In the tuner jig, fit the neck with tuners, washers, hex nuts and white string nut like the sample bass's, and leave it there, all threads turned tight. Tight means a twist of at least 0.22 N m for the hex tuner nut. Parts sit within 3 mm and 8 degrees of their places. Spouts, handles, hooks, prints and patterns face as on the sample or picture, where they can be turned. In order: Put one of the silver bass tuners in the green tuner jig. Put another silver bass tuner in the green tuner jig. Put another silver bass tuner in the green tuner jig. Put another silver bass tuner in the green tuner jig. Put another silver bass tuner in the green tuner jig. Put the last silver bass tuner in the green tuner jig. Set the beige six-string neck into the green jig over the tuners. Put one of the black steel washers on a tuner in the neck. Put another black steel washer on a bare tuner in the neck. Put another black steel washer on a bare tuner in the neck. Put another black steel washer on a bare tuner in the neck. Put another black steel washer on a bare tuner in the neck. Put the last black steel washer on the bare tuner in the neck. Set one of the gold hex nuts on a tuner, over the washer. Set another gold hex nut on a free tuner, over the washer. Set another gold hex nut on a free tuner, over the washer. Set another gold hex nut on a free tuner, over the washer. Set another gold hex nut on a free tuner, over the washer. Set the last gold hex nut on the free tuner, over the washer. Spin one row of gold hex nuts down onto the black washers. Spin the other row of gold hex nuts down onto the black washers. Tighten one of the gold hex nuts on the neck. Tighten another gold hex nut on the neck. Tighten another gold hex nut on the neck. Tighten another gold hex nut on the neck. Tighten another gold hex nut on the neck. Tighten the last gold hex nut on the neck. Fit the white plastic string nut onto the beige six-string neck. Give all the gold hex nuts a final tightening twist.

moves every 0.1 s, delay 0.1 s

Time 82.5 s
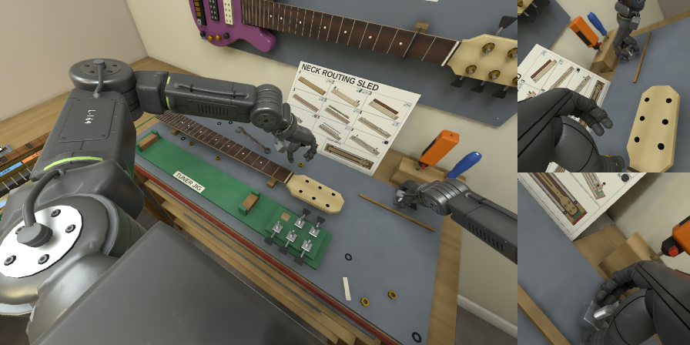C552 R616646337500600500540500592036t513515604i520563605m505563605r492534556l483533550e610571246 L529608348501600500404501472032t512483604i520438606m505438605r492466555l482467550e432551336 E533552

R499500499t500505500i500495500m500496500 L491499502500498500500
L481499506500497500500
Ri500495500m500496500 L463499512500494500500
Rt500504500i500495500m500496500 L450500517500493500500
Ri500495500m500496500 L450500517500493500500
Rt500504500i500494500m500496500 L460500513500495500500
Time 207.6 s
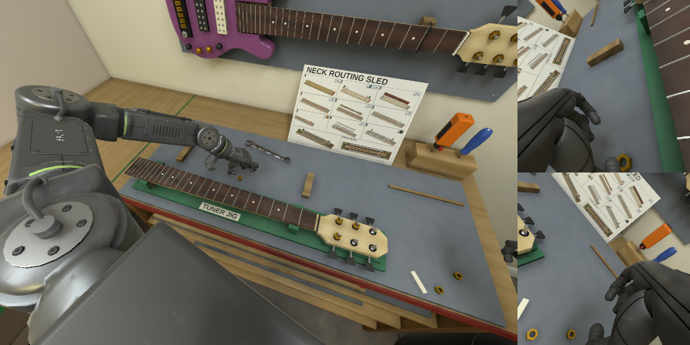C552 R623608274500600500508500600018t514518590i514561591m505536562r492534555l482533550e619552177 L485642360501600499401500483027t513488590i513433591m506464562r492466555l482467550e411557324 E533552

hold
hold
hold
hold
hold
hold
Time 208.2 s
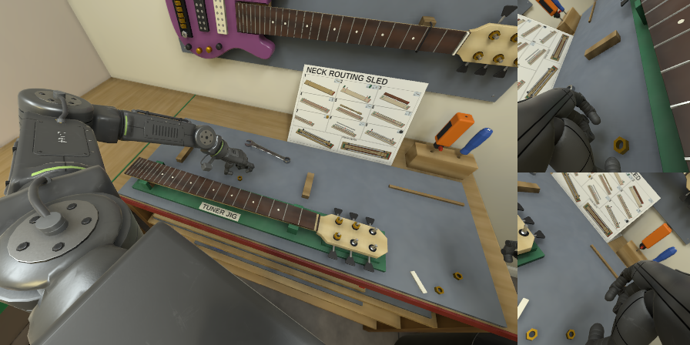C552 R623608274500600500508500600018t514518590i514561591m505536562r492534555l482533550e619552177 L483644362500600500401500484027t513488590i513433591m506464562r492466555l482467550e411558324 E533552

L501499499
hold
L501499498
hold
hold
hold
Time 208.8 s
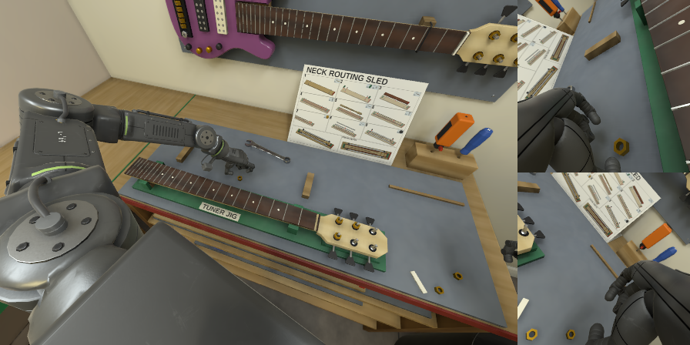C552 R623608274500600500508500600018t514518590i514561591m505536562r492534555l482533550e618552177 L483644361500600500401500484027t513488590i513433591m506464562r492466555l482467550e411558324 E533552

L500506499501498500500t500498500i500503500
L500513498501497500500t501496500i500505500
L500518498t501496500
L500517498500498500500t500497500i500505500
L499513499t500498500i500505500
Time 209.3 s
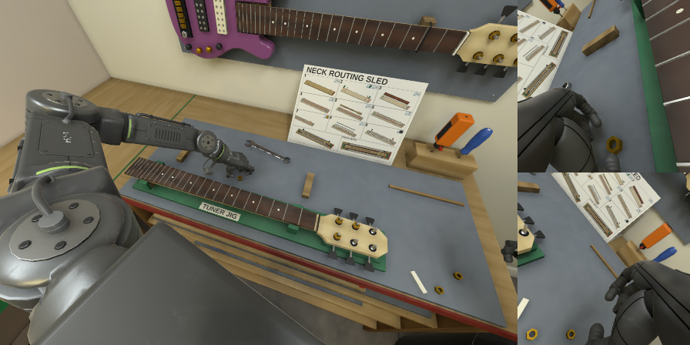C552 R623608274500600500508500600018t514518590i514561591m505536562r492534555l482533550e618552177 L484648361500600500402500481021t514484590i514438591m506464562r492466555l482467550e412559325 E533552

L499509499i500505500
Lt500504500i501505500
Li501505500
Li501504500
Li500504500
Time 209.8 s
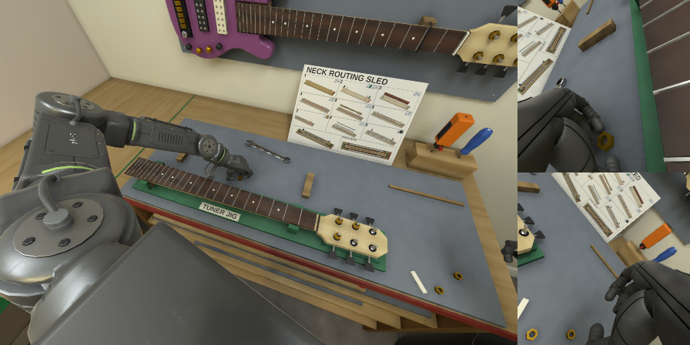C552 R623608274500600500508500600018t514518590i514561591m505536562r492534555l482533550e618552177 L483651361500600500402500481019t514486591i515446591m506464562r492466555l482467550e413561325 E533552

Li500504500
Li500504500
Li501504500
Li501504500
Li501504500
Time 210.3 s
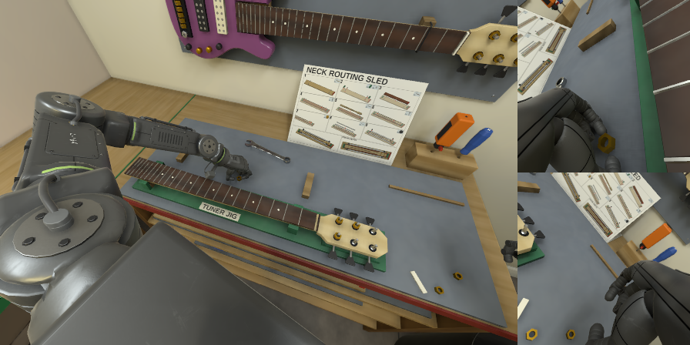C552 R623608274500600500508500600018t514518590i514561591m505536562r492534555l482533550e618552177 L483651361500600500402500481017t514487591i516451591m506464562r492466555l482467550e413561325 E533552

Li500504500
Li500504500
Lt500497500i500501499l501500500
Lt500494499i500503498m500500498r500500498l501500498
Lt500495500i500502500m500500501r500501500l501500500
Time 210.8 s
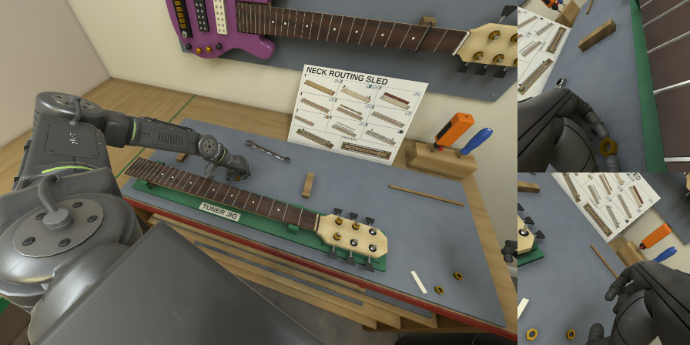C552 R623608274500600500508500600018t514518590i514561591m505536562r492534555l482533550e618552177 L483651361500600500402500481013t513485591i516456591m506464562r492466555l482467550e413561325 E533552

Lt501496500i500499501l500500501
L500500499t500499500i500501499m499500501r500500501l500500501
Lt500498499i501504497m500500498r500500498l500500498
Lm500500497
Lt500497499i501505498r500500497
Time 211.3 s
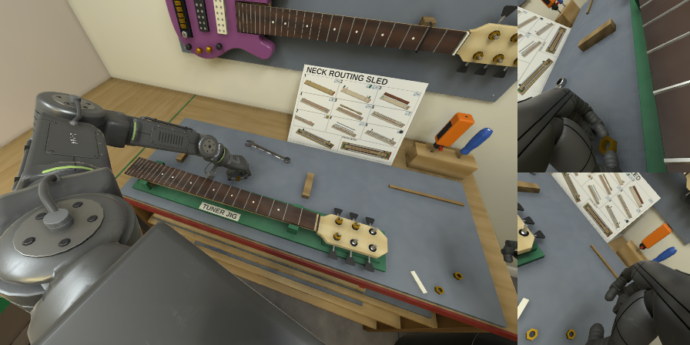C552 R623608274500600500508500600018t514518590i514561591m505536562r492534555l482533550e618552177 L484651361500600500402500481009t514482591i516456591m505464561r492466554l482467549e413561325 E533552

Lm500500497l501500498
Lr500500498
L499499499m500500497r500500498l500500498
L499494499
L500486499
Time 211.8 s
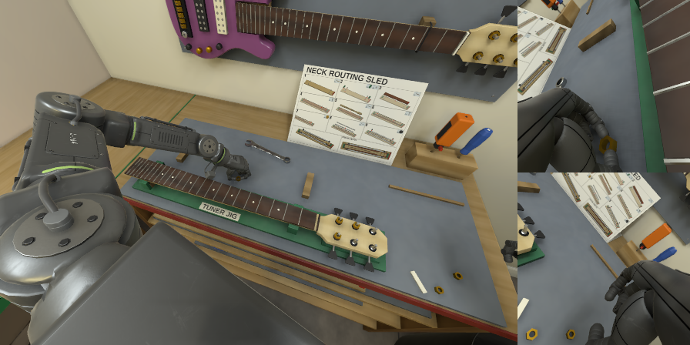C552 R623608274500600500508500600018t514518590i514561591m505536562r492534555l482533550e618552178 L484651361500600500402500481009t514481591i516456592m506464557r492467551l482467546e413561326 E533552

L506474495m500499498r500499498l500499499
L514466488500499500500
L530468476e501484503
L545475464500498500500
L556482457500498500500r499499499l500499499
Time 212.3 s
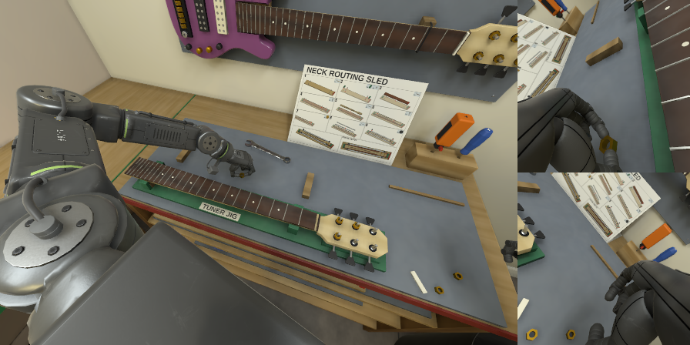C552 R623608274500600500508500600018t514518590i514561591m505536562r492534555l482533550e619552177 L489641357500600500402500480009t514481591i516456592m506463555r492466549l482466545e411557324 E533552

L560485453500497500500
L561486452
L561486452500497499500
L561486452500497499500
L561486452500497499500e552515521
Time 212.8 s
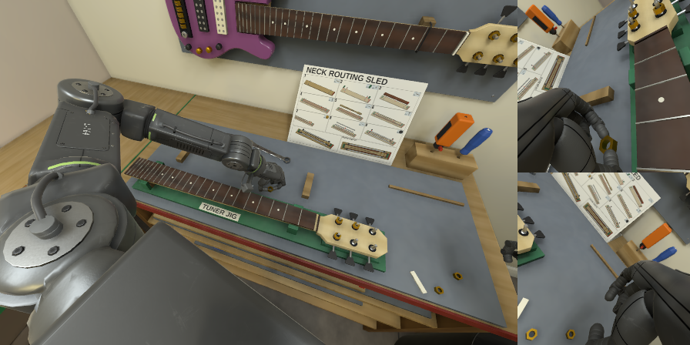C552 R623608274500600500508500600018t514518590i514561591m505536562r492534555l482533550e618552177 L514636338499600500403499477009t514481591i516456592m506463555r491465548l482465544e422558332 E533552

L561486452500497499500
L561486452500497499500
L560487452
L560487452500498499500e574514506
L560487452500498499500e576511501
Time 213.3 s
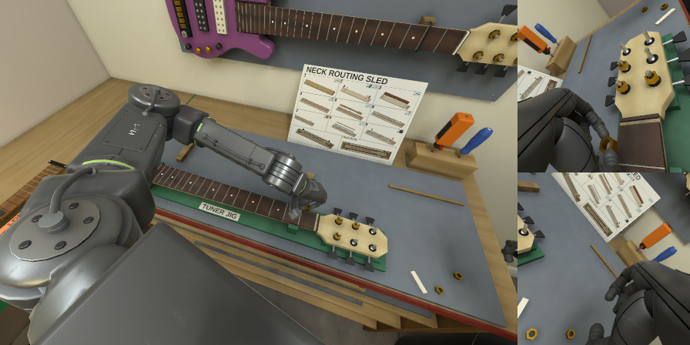C552 R623608274500600500508500600018t514518590i514561591m505536562r492534555l482533550e618552177 L539630319499600500404499473009t514481591i516456592m506463555r491465548l482465544e446565339 E533552

L559487452500497499500e577509495
L556489454e573509489
L550494459500498499500e564508486
L534500472t499498499i501506496e544509487
L517506485e523509491
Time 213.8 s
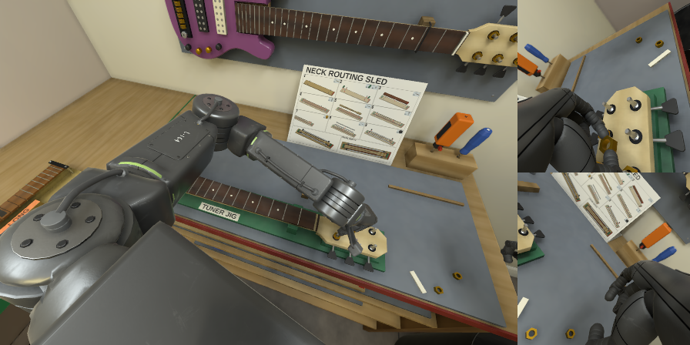C552 R623608274500600500508500600018t514518590i514561591m505536562r492534555l482533550e618552178 L562626301499600500405500470009t514481591i516456592m506463555r491465548l482465544e476569337 E533552

L504507495e507507496
hold
hold
hold
hold
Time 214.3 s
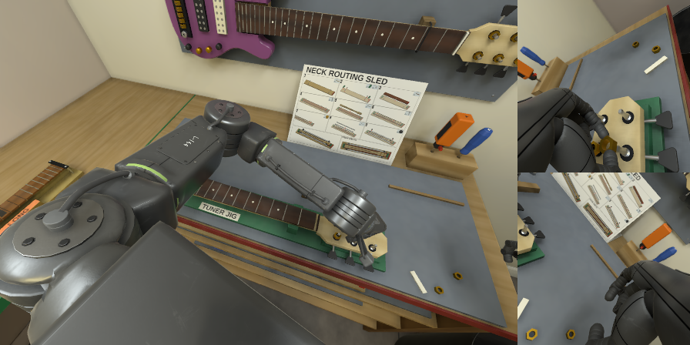C552 R623608274500600500508500600018t514518590i514561591m505536562r492534555l482533550e618552177 L565628299500600500405500470009t513481591i516456592m506463555r491465548l482465544e482571335 E533552

hold
hold
hold
L497499501
hold
hold
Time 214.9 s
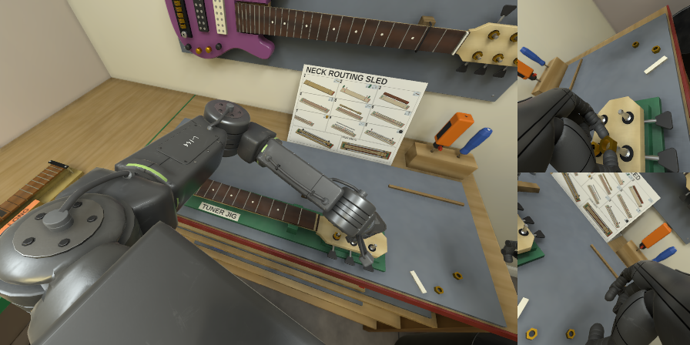C552 R623608274500600500508500600018t514518590i514561591m505536562r492534555l482533550e618552177 L565628299500600500405500470009t513481591i516456592m506463555r491465548l482465544e481571335 E533552

hold
L501506501499500498500
L502512503498500496500
L502515503498500496500
L500513502499500497500
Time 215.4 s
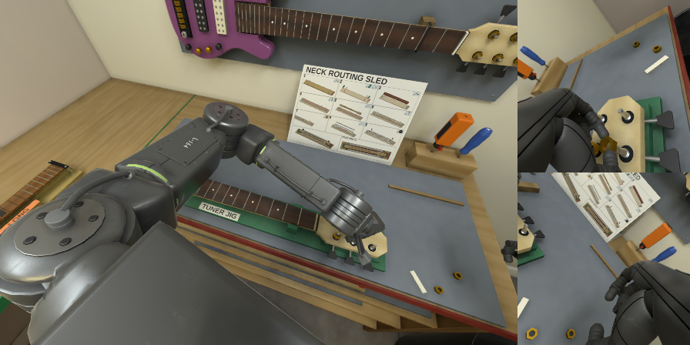C552 R623608274500600500508500600018t514518590i514561591m505536562r492534555l482533550e618552178 L566630300502600499405502470009t513481591i516456592m506463555r491465548l482465544e480572335 E533552

L500511501
L499510500
L499509499
L499509499
L499508499
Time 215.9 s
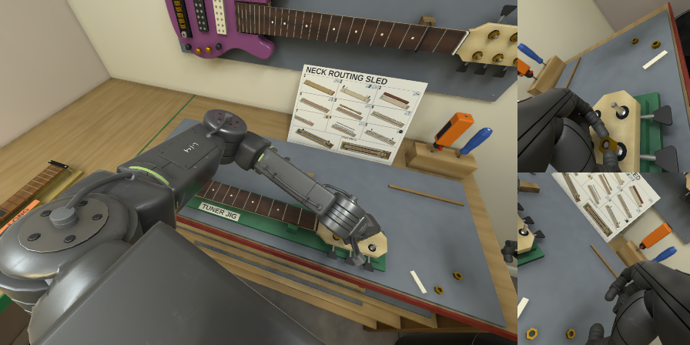C552 R623608274500600500508500600018t514518590i514561591m505536562r492534555l482533550e618552177 L566635300504600498405503470009t513481591i516456592m506463555r491465548l482465544e479576334 E533552

L498507500
L498504500
hold
hold
hold
R496509500500498500500t499494500i499506500 Lt500499500i501503498
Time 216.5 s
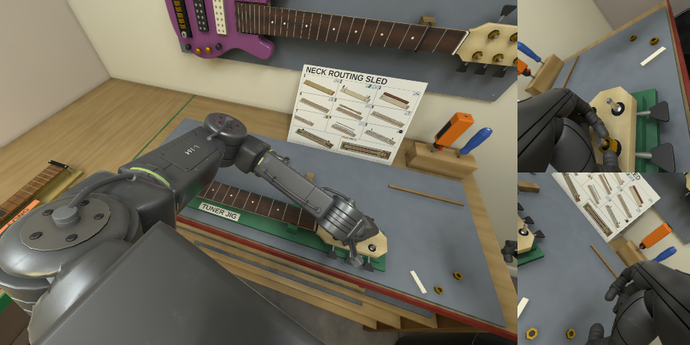C552 R623608274500600500508500600018t514518590i514561591m505536562r492534555l482533550e618552177 L566638300504600499405504470009t513481591i516456592m506463555r491465548l482465544e479578334 E533552

R494521499500495500500 L498500500t500501500i500501500
R490542499500490500500 Li500499500
R487560499500486499500 L499500500t500502500i500498500
R484573499500484499500 L499494500t500502500i500497500
R483575499500483499500 L498486501t499503500i499497500
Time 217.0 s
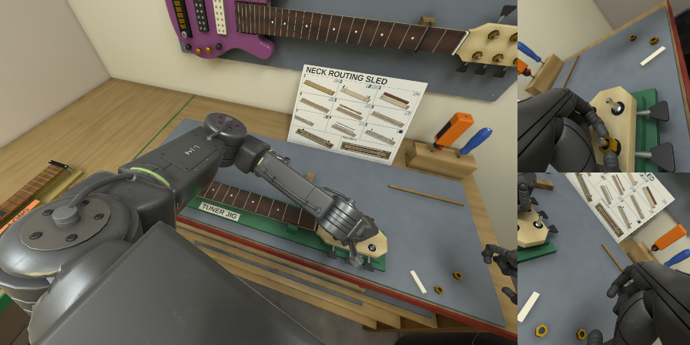C552 R621619274499600500499500600027t513512590i513567591m505536562r492534555l482533550e619554180 L566638300504600499405504470011t513482591i516454592m506463555r491465548l482465544e479578334 E533552

R485563498500486500500 L491474510t499507500i498489500m500501503r500501502l500500501e492480509
R489545498500490500500 L482466521t500504500i498487500m500500505r500501504e479472514
R493525498 L470464536500500501500t501500499m500500505r500501503l501502503e462466518
R495511499500497499500 L460466549t501497499m500500504l500501503e447465517
L453469557500501502500t501496500m500500503r500500502e440464513
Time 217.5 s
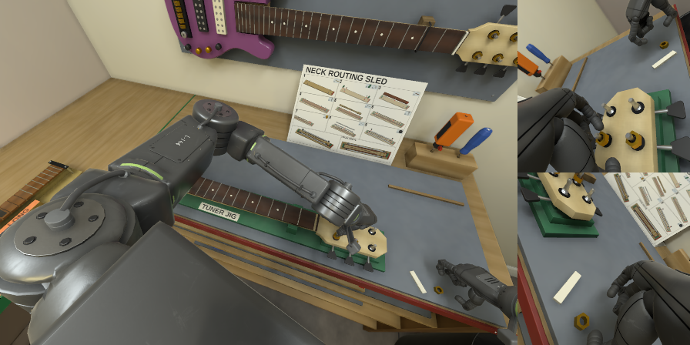C552 R616643274500600500480500598027t513512590i513567591m505536562r492534555l482533550e620561188 L562628306504600499405504470023t513488591i514441592m506463559r491466551l482466545e473570338 E533552

R498500500 L451470561t500496500l500500501e435464508
L451471562501501502500r500500502l500500501
L452471561t500498500r500500502l500500501
L453471560501500502500l500500501
L455473556r500500502l501500501
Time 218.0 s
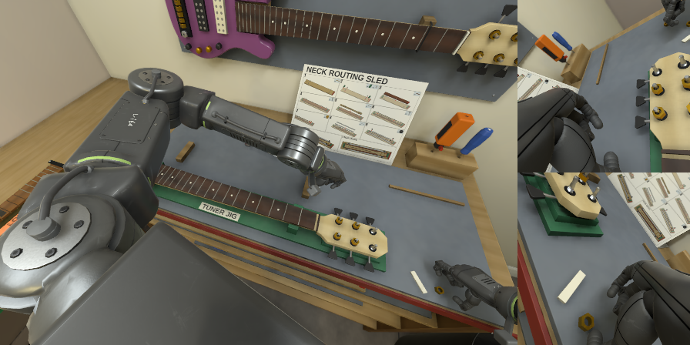C552 R616644274500600500479500598027t513512590i513567591m505536562r492534555l482533550e621561188 L543616330502600499404502471019t514483590i514439592m506463562r491466554l481467548e448556340 E533552

L463478545
L474484532
L485491518l500500501
hold
hold
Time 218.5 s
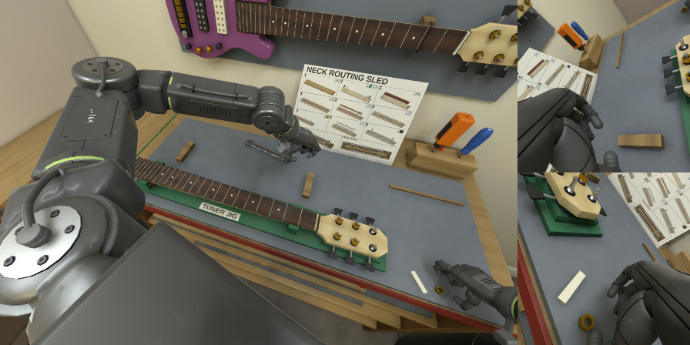C552 R616644274500600500479500598027t513512590i513567591m505536562r492534555l482533550e621561188 L530608347501600500404501471018t514482591i514439592m506463562r491466556l482467549e433551337 E533552

Ll500501500
L499499499
hold
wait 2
R498499500
L500500498
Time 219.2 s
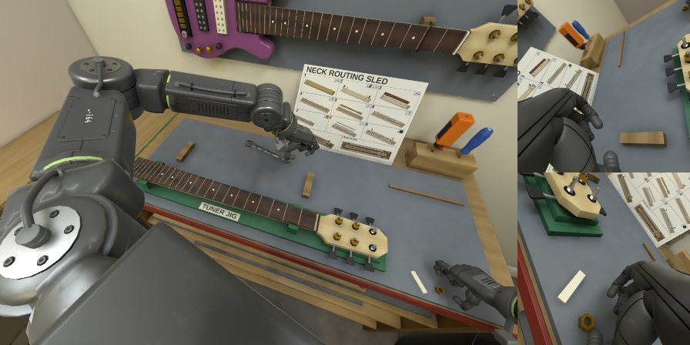C552 R616644274500600500479500598027t513512590i513567591m505536562r492534555l482533550e621561188 L529607348501600500404500471018t514482591i514439592m506463562r491466556l482468550e432551337 E533552

hold
hold
hold
R500506498501501500500t500502500i500497500
R500513497501502500500t501504500i501495500e501502506
R500517496t501504500
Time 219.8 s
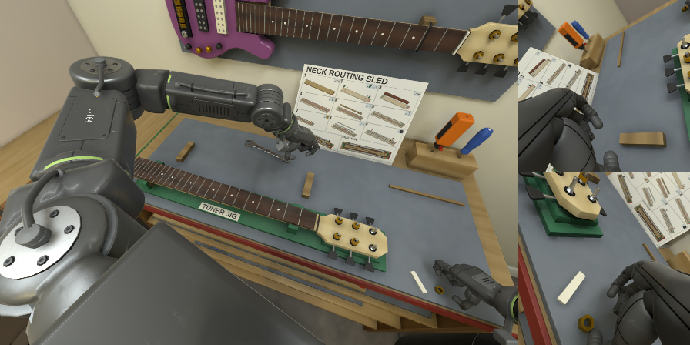C552 R616644274500600500479500598027t513512590i513566591m505536562r492534555l482533550e621561189 L529607348501600500404500471018t514482591i514439592m506463562r491466556l482468550e433551337 E533552

R500516498t501503500i501495500
R500513498500501500500t500502500i500495500
R499509499t500502500i500495500
R499505499t500502500i500495500
Rt501504500i501495500
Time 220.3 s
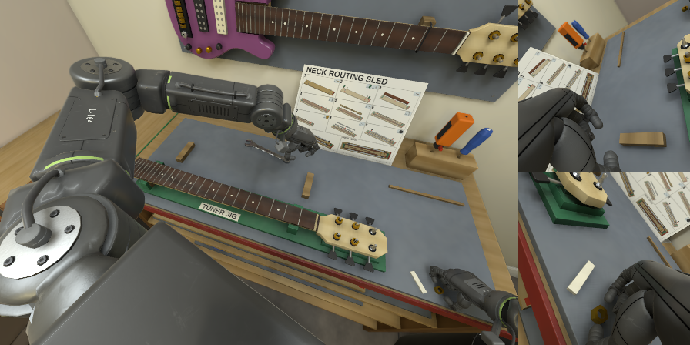C552 R616651273500600500481500598018t514517590i514558591m505536562r492534555l482533550e621563191 L529608348500600500404500471018t514482591i514439592m506463562r491466556l482468550e433551337 E533552

Rt501504500i501495500
Rt501504500i501495500
Rt500504500i500495500 L499499500
Rt500504500i500495500
Rt500502500i500497500
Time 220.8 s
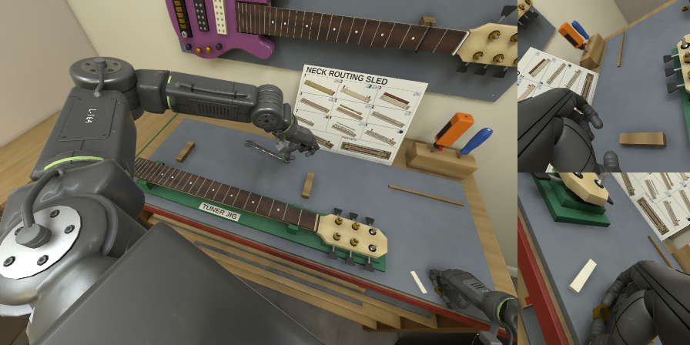C552 R616651273500600500482500598008t515523591i515551592m505536562r492534555l482533550e621563191 L529608348500600500404500471018t514482591i514439592m506463562r491466556l482468550e433551337 E533552

Rt500501499i501498499
Rt500503498i501496497m500500498r500500498l500500498
Rm500500497l501500498
R499496500t500504499i500495498r500500497
R499490500i501494498m500500497l501500498
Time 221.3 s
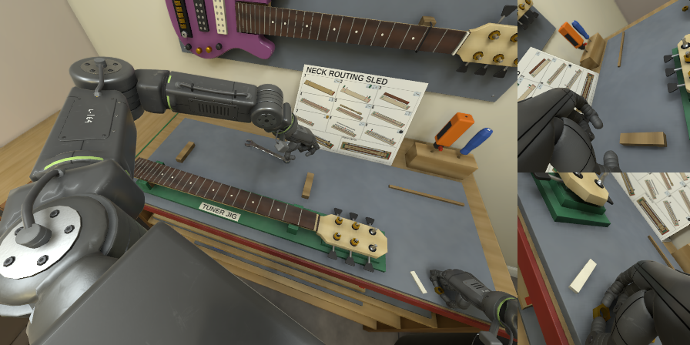C552 R616651273500600500482500598006t515525590i515550592m505536560r492534554l482533548e621563191 L529608348501600500404500471018t514482591i514439592m506463562r491466556l482468550e433551337 E533552

R494482504r500500498
R484473513500499500500m500500497r500500498l500500498
R472468524500497500500
R461467535500496500500t500504498m500500498r499500498l500500498
R453469542500495500500
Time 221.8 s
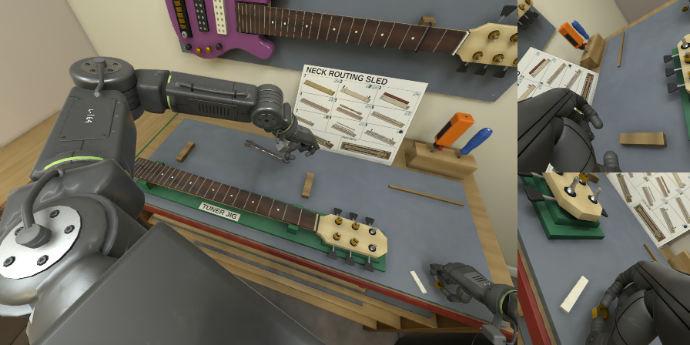C552 R612644277500600500481500598006t515524591i516549592m505536556r492534551l483533546e622561191 L529608348500600500404500471018t514482591i514439592m506463562r491466556l482468550e432551337 E533552

R449470546500495500500e505502543
R448471547500495500500e504501548
R448471546500495500500e502499551
R450473544501495500500m500501499r500501499l500501500
R452477542501495500500
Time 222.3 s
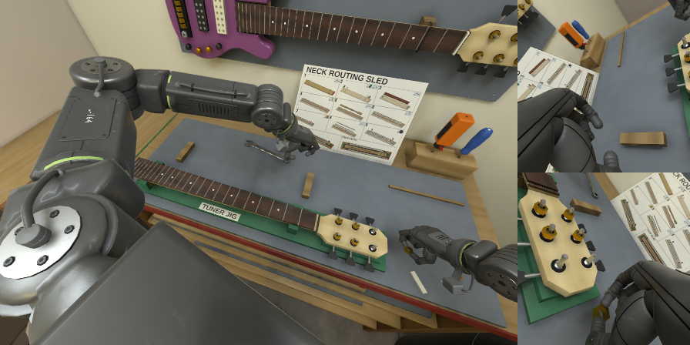C552 R593632295500600499474501597006t515525591i516549592m505536555r491533549l482533544e623562207 L529608348500600500404500471018t514482591i514439592m506463562r491466556l482468550e433551337 E533552

R462486533
R476497520
R490504508
R497505501
hold
